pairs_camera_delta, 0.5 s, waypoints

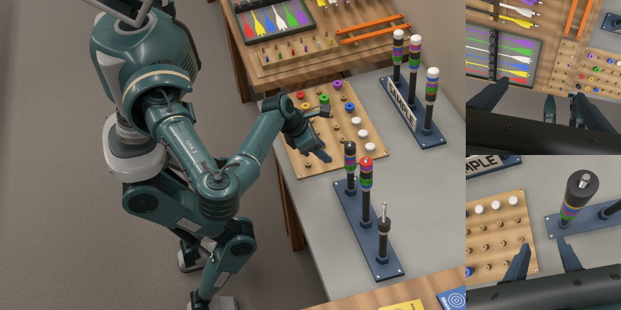R 230 -10 1542, 60 47 65, 20 69 -69, 44. L 163 -622 1772, 16 68 72, 20 69 -70, 110. Base. Camera 2049, -16 -68 -72

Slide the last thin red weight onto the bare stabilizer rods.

R: position x=-16 y=-104 z=+146 rotation rx=+0.6 ry=-0.2 rz=+0.1 | L: position x=+0 y=+0 z=+0
